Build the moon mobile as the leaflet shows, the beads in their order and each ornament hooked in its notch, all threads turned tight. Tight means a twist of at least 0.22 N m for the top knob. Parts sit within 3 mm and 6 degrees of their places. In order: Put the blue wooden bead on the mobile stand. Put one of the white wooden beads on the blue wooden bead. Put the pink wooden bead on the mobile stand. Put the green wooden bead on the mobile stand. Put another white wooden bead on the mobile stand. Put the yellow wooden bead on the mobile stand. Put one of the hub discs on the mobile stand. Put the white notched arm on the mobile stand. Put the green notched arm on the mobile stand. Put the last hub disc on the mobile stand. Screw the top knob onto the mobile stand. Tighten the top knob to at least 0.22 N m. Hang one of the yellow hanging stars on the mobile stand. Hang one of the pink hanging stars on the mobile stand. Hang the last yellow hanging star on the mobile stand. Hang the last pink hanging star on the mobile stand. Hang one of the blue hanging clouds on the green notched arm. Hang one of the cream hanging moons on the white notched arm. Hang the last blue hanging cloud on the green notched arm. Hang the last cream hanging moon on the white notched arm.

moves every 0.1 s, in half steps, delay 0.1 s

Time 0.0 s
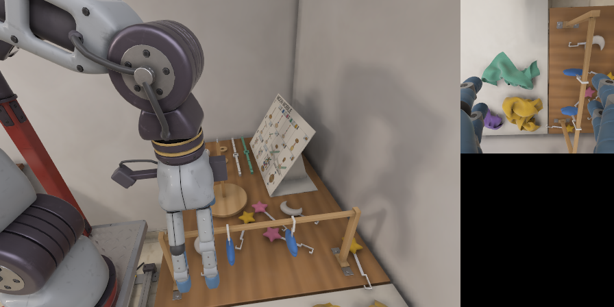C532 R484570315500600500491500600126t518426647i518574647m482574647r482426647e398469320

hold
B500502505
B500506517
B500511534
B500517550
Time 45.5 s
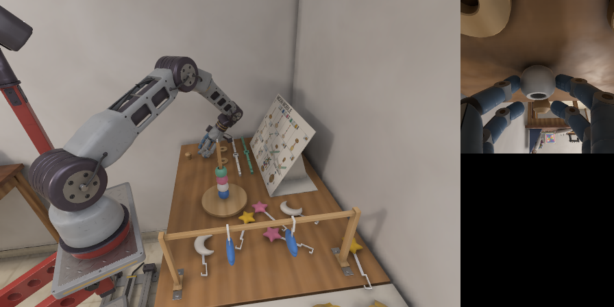C532 R457646504436577494509500400038t518474647i518528647m482524647r482476647e457538447

Rm500494500r500505500
Ri500499500m500494500r500505500
Ri500499500m500494500r500505500
Rm500494500r500505500
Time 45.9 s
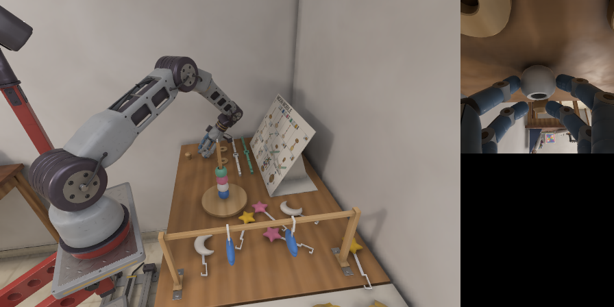C532 R457646504436577494509500400040t518474646i518529647m482517647r482482647e457538447

Rm500494500r500505500
Rm500494500r500505500
Rm500494500r500505500
Rm500494500r500505500
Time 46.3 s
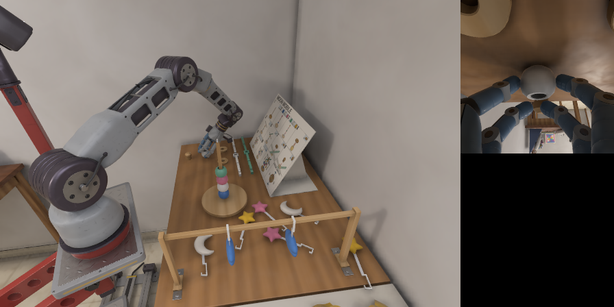C532 R457646504436577494509500400040t518474646i518529647m482510647r482487647e457538447

Rm500495500r500505500
Rr500506500
Ri500498499m500498499r500501499
Rt500506499i500490498m500490495r500508496
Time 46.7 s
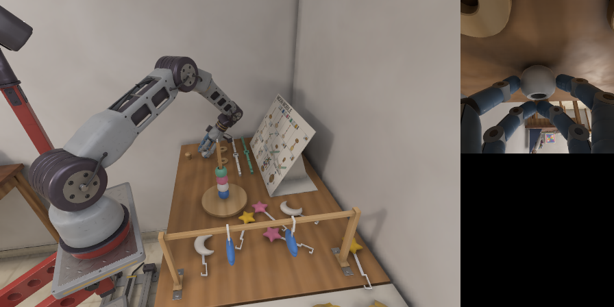C532 R457646504436577494509500400040t518474646i518529647m482506648r482492647e457538447

Rt500512497i500482495m500483491r500516492
Rt500515495i500478493m500479488r500521489
R500498500
R501484494500504500500t500515495i500478493m500479488
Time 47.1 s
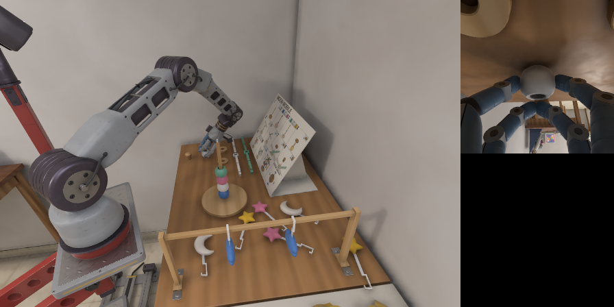C532 R457646504436577494509500400035t518475646i518527646m482504646r482493646e457538447

R505464485500508498500r500520489
R511436465499514496500
R517416445499520496500
R525406425499524496500
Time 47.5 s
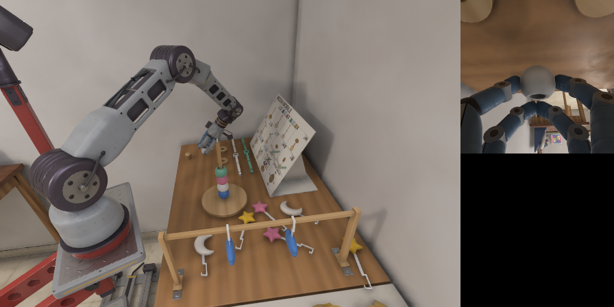C532 R459637499437578499501499400035t518475646i518526646m482504646r482493646e456530443

R530408412500524498500
R530412403500522498500
R532414399498522500500
R532416399498522500500
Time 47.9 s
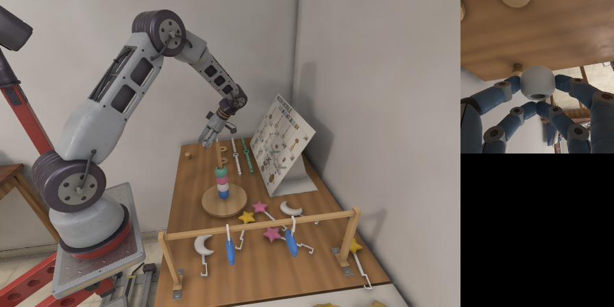C532 R465618481439579510484500401035t518475646i518526646m482504646r482493646e456508425

R533416399498520502500
R532416399498520502500
R532416399498520502500
R532414399498520502500
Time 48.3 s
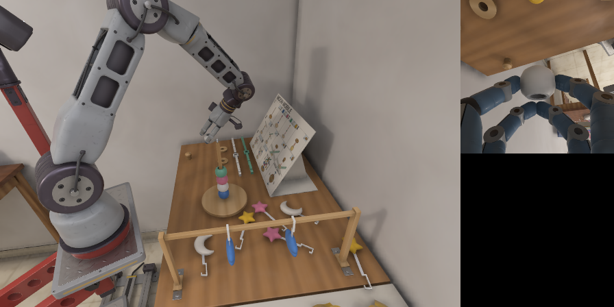C532 R471600460441578519468499405035t518475646i518526646m482504646r482493646e452492406

R532416401498522502500
R532416401500524502500
R532420399500526502500
R530438402500528502500
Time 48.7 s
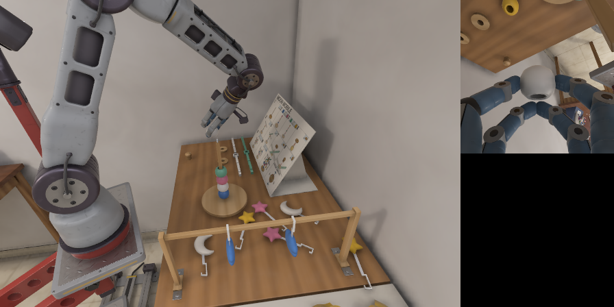C532 R478583439444578530452499412035t518475646i518526646m482504646r482493646e445481388

R526460411502528502500
R519484435502522502500
R514500460500514502500
R506506482498506502500
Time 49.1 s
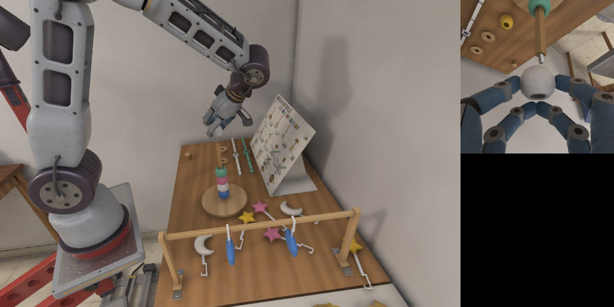C532 R483576423450576541437500422035t518475646i518526646m482504646r482493646e438476376

hold
R500500500500500500500
hold
hold
R500504500
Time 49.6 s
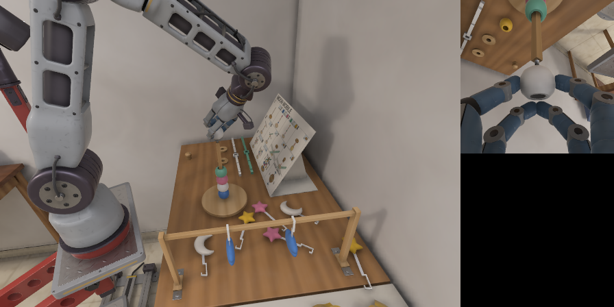C532 R483576422450576541436500423035t518475646i518526646m482504646r482493646e439477375

R500508502500500502500
R498516502502500502500
R498524502502500502500
R498530500
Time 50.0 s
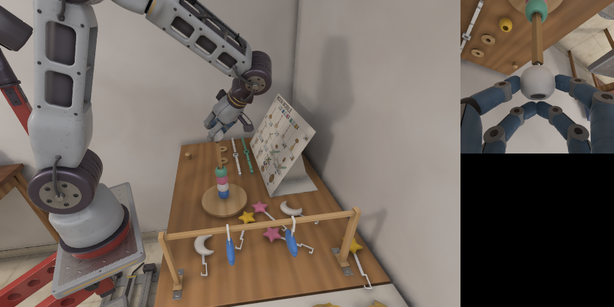C532 R483579422449575542436500423035t518475646i518526646m482504646r482493646e441477375

R500538500
R500552500
R502568500
R500578500
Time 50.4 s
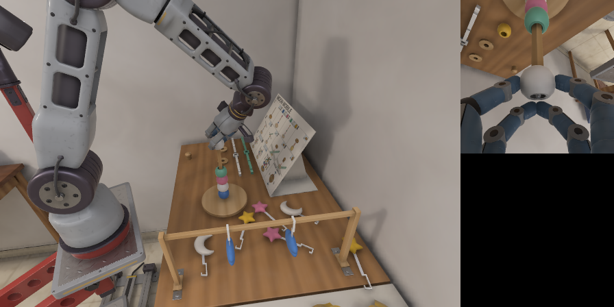C532 R483590422449575542436500423035t518475646i518527646m482504646r482493646e447480377

R500580500t500512497i500484496m500484492r500516493
R500570500500500500500t500504499i500494499m500494498r500505498
R500552500t500499500i500501500m500501500r500499500
R500532500
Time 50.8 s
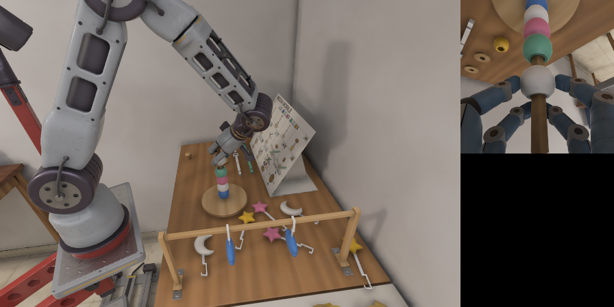C532 R483603422449575542436499423037t518475646i518527646m482504647r482493646e455485379

R500516500t500499500
Ri500500499m500501500r500500499
Rt500497500i500502500m500502500r500498500
Rt500493500i500507500m500508500r500492500
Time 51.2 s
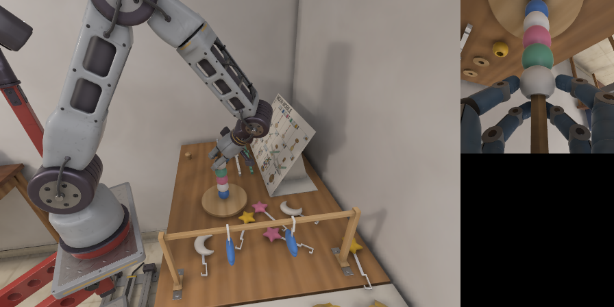C532 R483606422449575542436500423040t518473646i518529646m482506647r482491646e457487380

Rt500489500i500510501m500515500r500484501
Rt500491500i500510500m500519500r500481500
Rt500495500i500505500m500518500r500482500
Rt500499500i500501500m500515500r500489500
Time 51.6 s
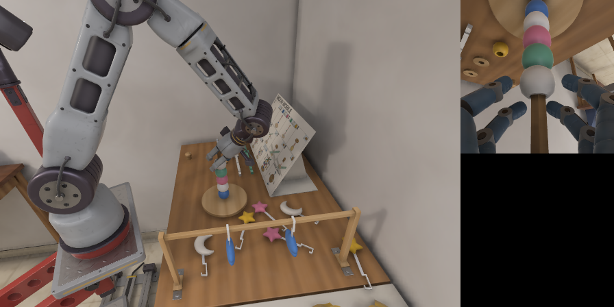C532 R483606422449575542436500423060t518463646i518538647m482521647r482475647e457487380

R502500500t500502500i500499500m500509500
R509498494i500498500
R519494486t500503500i500497500r500499500
R544486478t500503500i500497500
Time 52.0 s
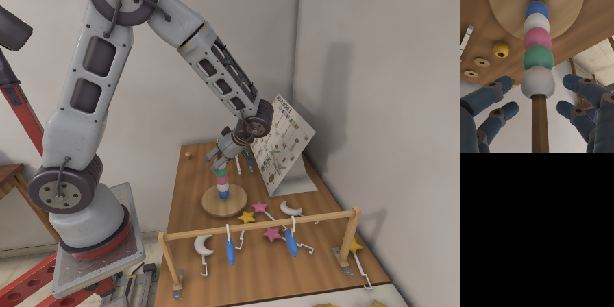C532 R484606422449575542436500423058t518464646i518538647m482532647r482468647e458487380

R568482481t500501500i500499500m500501500r500498500
R581490507500496502500t500501500i500498500m500499500r500500499
R576502541498494502500i500498500m500501500r500499500
R550526579
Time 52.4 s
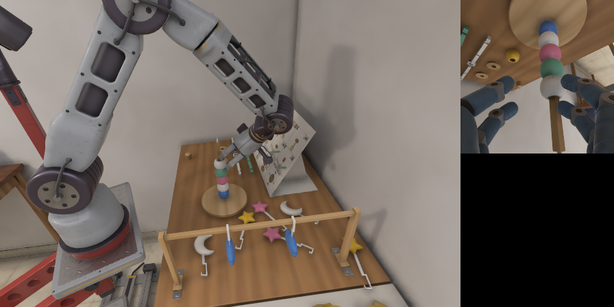C532 R500604422447574541437499422054t518466646i518535647m482533647r482467646e466493380

R514544601498498500500
R478562607
R452570600
R431576590500504498500
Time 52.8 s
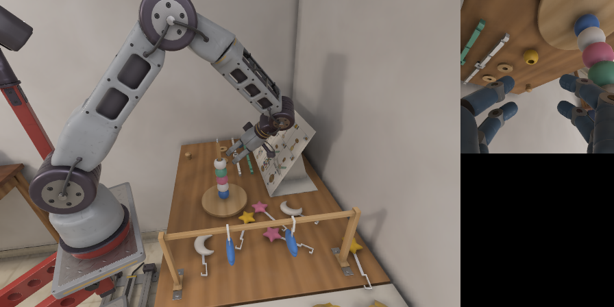C532 R499613441446575539439497421053t518466646i518534647m482533647r482466647e471499390

R421578580499506496500
R423580568501506494500
R430580554
R450566535501502496500
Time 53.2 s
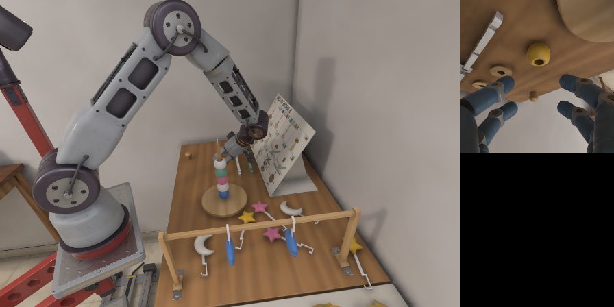C532 R484630457449576541436499423053t518466646i518534647m482534647r482466647e470504403

R469546519
R487522507502502498500
hold
R500500500
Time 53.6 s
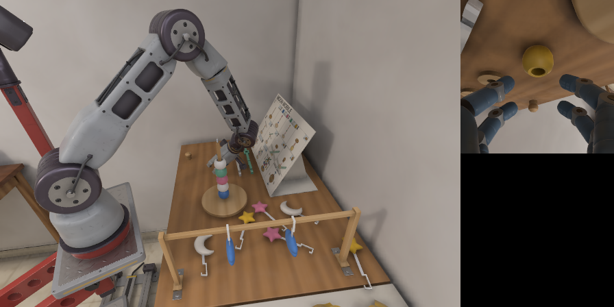C532 R479638460451577542436500424053t518466646i518534647m482534647r482466647e470508409

hold
R500502500
R500508500
R498516500
R496528501
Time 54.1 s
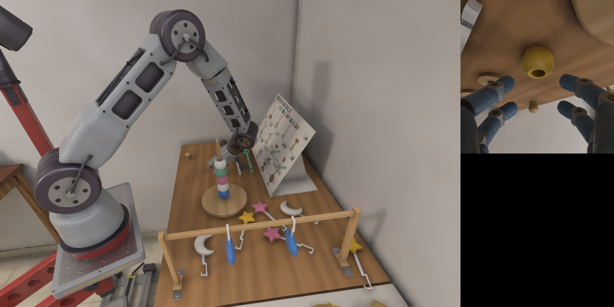C532 R479639460451577542435500424053t518466646i518534647m482534647r482466647e470508409

R496534499t500502500i500498500m500498500r500502500
R498532498t500505500i500495500m500495500r500505500
R500522500
R502512500t500505500i500495500m500495500r500505500
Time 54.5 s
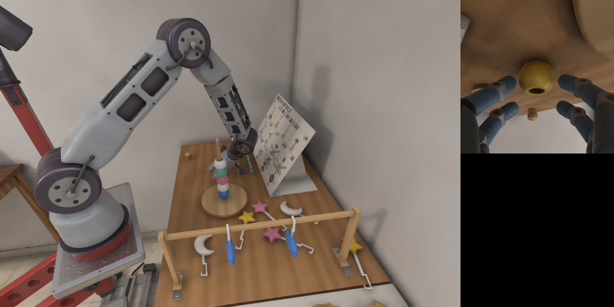C532 R478645460451577542436500424047t518469647i518532647m482531647r482469647e473513411

R500504500498500500500t500505500i500495500m500495500r500505500
Rt500505500i500495500m500495500r500505500
Rt500501500i500499500m500495500r500505500
Rt500499500m500495500r500505500
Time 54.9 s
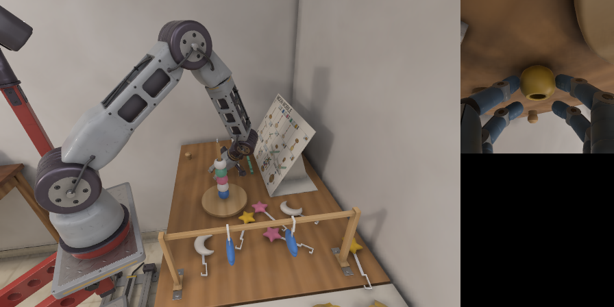C532 R478646460451577541436500424039t518473647i518528647m482525647r482474647e474514411

Rm500495500r500505500
Rm500495500r500505500
Rm500495500r500505500
Rm500495500r500505500
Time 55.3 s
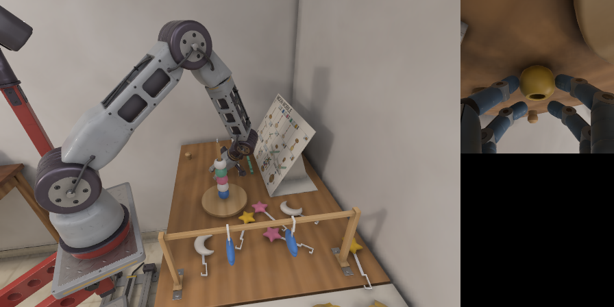C532 R478646460451577541436500424041t518472647i518529647m482520647r482480647e474514411

Rm500495500r500505500
Rm500495500r500505500
Rm500495500r500505500
Rm500495500r500505500
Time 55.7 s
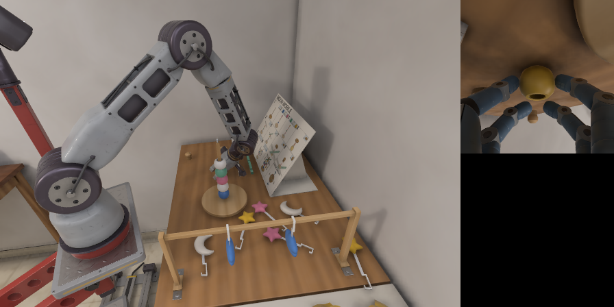C532 R478646460451577541436500424041t518472647i518529647m482514647r482486647e474514411

Rm500495500r500505500
Rm500495500r500505500
Rm500495500r500505500
Rm500495500r500505500
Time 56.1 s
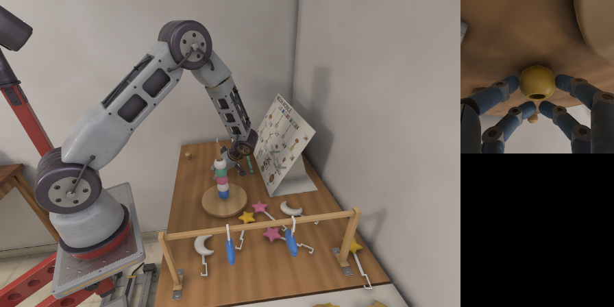C532 R478646460451577541436500424041t518472647i518529647m482508647r482491647e474514411

Rt500506499i500491498m500493497r500507497
Rt500512496i500483495m500486492r500514492
Rt500517495i500477492m500480488r500520488
R500498500m500481489r500519489
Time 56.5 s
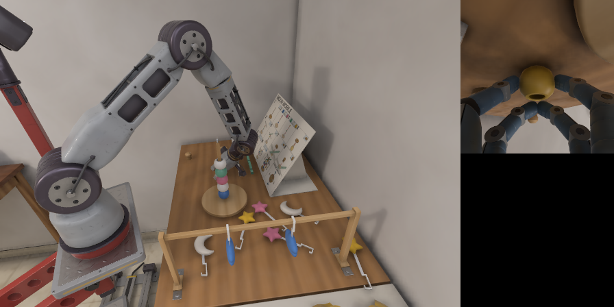C532 R478646460451577541436500424037t518474646i518527646m482505646r482494646e474514411

R500482498i500477493
R499460496500498500500m500481490r500519490
R498426490498496498500
R497398484496496499500
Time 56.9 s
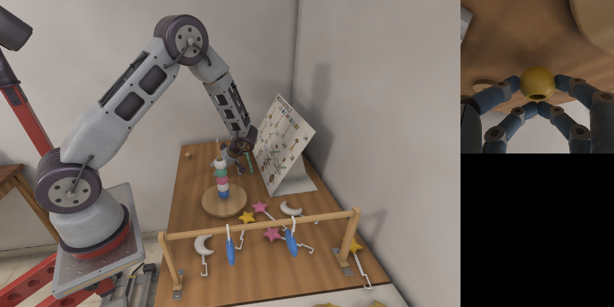C532 R478641460451577541436500423036t518474646i518526646m482505646r482495645e472511410

R495378475494496499500
R494374464492496500500
R493374459491496498500
R496376454491496498500
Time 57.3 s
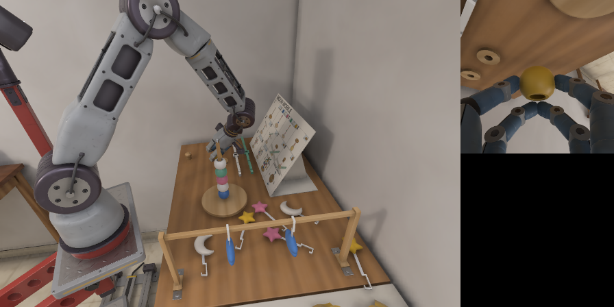C532 R477616454451579536438497422036t518474646i518526646m482505646r482495645e460495401

R498378445494494499500
R503382438498492500500
R509390428502488502500
R518400421505486503500
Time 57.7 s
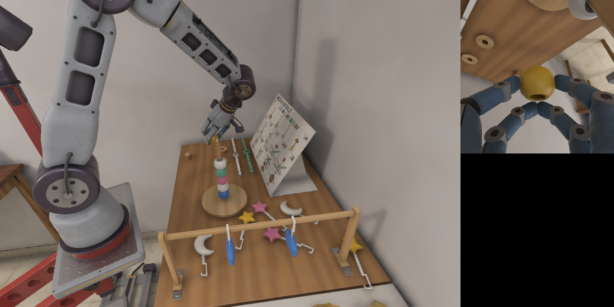C532 R477591442451581532441496419036t518474646i518526646m482505646r482495645e445482389

R523422417507480505500
R524446421510476506500
R522476440508478507500
R514496460505484505500
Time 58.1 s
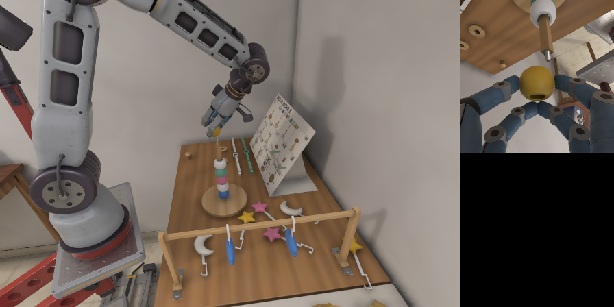C532 R481576425445578529453499412036t518474646i518526646m482505646r482495645e440478380

R508504482
hold
hold
hold
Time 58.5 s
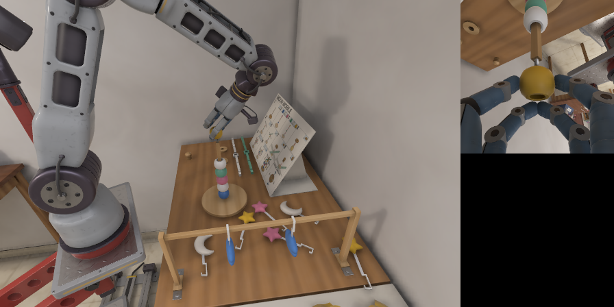C532 R482576422442577527457500410036t518474646i518526646m482505646r482495645e443479379

R500504500
R500510500502500500500
R500518500
R502524500
R502532500
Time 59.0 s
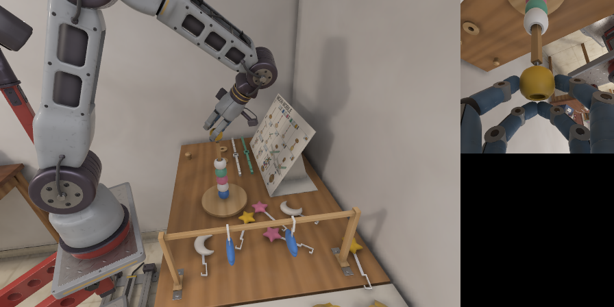C532 R482578422442577528457500410036t518474646i518526646m482505646r482495645e444479379

R500540500
R500552500
R500562500t500512497i500483495m500486493r500514493
R500562500t500504499i500494499m500495498r500505498
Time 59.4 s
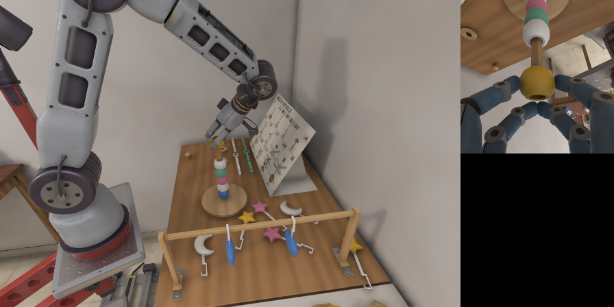C532 R482588422442577528457500410036t518474646i518526646m482505646r482495645e450482381

R500554500t500499500i500501500m500501500r500499500
R500536500
R500518500t500499500
R500506500t500499500i500500499m500501500r500500499
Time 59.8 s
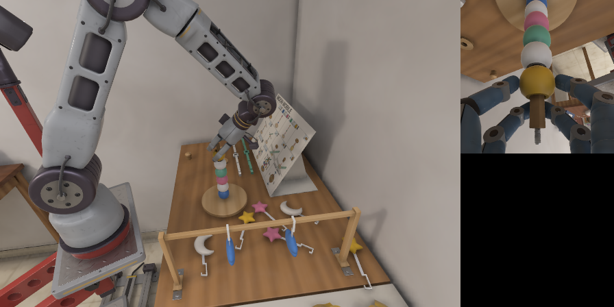C532 R482598422442576528457500410040t518473647i518528647m482507646r482493646e454485382

Rt500497500i500502500m500502500r500498500
Rt500493500i500507500m500508500r500491500
Rt500491500i500510500m500516500r500484501
Rt500492500m500519501r500480501
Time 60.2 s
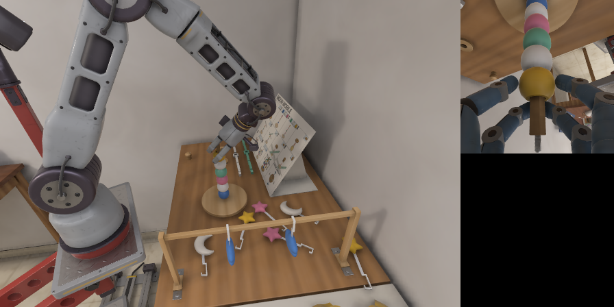C532 R482598422442577528457500410045t518469647i518530646m482509646r482490646e454485382

Rt500496500i500504500m500519501r500482501
R500500500502500500500t500499500r500488500
R503498497t500502500i500499500m500507500
R511496494i500498500
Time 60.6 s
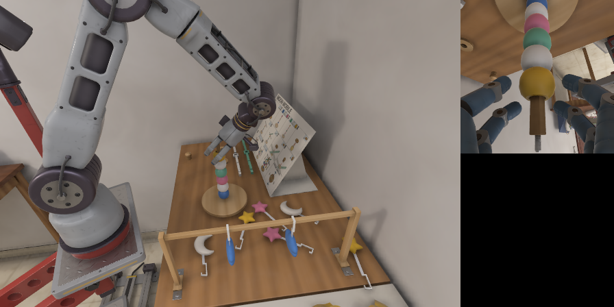C532 R482598422442576528457501410060t518462647i518538646m482531647r482469647e454485382

R528490490500496498500t500503500i500497500
R555486482500492492500t500503500i500496500
R575486488503484487500t501500500i500499500m500503500r500497500
R582498509504472481500t500499500i500501500
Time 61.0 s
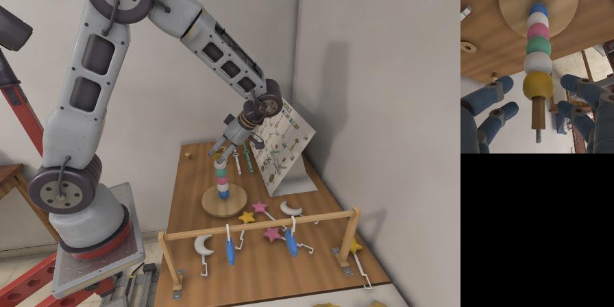C532 R489596420443578527460502409054t518465647i518535646m482533647r482467647e456486381

R568516541503464477500r500497500
R534538574503460475500
R503556600503462475500m500501500
R481566612505464474500
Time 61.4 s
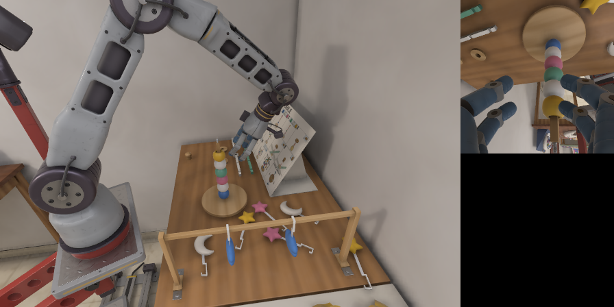C532 R502601429452586515487510401056t518464647i518536646m482535647r482465647e462493392

R469568613509468474500
R462568610510470471500
R458570609510470471500
R456570610510470469500
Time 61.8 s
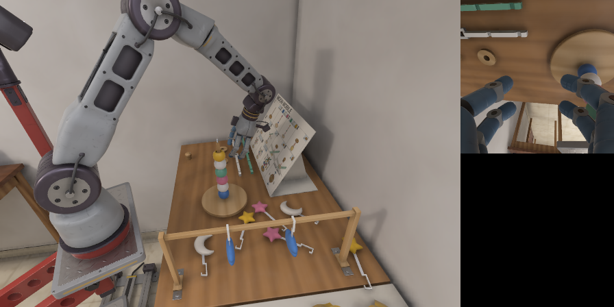C532 R497614449464593510510515402056t518464647i518536646m482536647r482464647e460495403

R454570610507468468500
R454568608501466467500
R454572602497466468500
R458578591496466472500
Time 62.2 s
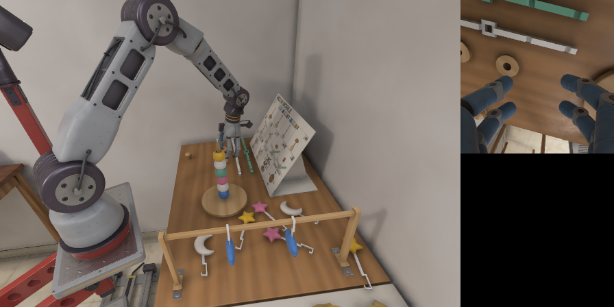C532 R489628472482598507536513408056t518464647i518536646m482536647r482464647e453501419

R466574571495470477500
R479562545494480483500
R489540523496488491500
R496520509
